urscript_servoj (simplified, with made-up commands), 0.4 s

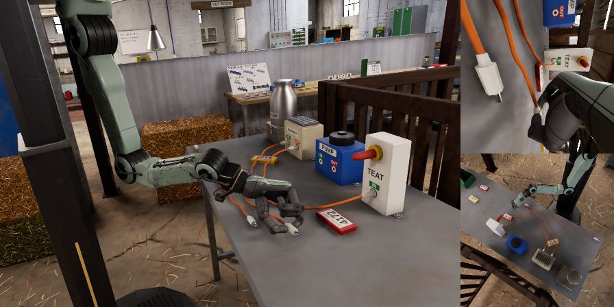R joints 70 4 102 20 -47 -82, 327 -562 33, -8 -76 -64, 99 -16 6, 4, tips 22 39 128, 24 71 131, 8 54 75, -14 52 67. Torso joints 680. Base. Camera -130 -1016 482, 51 79 -34, 82 -57 -9
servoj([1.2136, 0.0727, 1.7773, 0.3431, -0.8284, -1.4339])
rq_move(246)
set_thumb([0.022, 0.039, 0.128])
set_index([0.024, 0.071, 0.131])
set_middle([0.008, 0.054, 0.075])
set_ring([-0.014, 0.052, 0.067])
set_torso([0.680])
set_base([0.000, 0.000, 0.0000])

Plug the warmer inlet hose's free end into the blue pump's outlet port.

servoj([1.2163, 0.1214, 1.8808, 0.5428, -1.0818, -1.6422])
rq_move(255)
set_thumb([0.024, 0.050, 0.123])
set_index([0.027, 0.059, 0.125])
set_middle([0.008, 0.055, 0.075])
set_ring([-0.014, 0.052, 0.066])
set_base([0.000, 0.000, 0.0003])
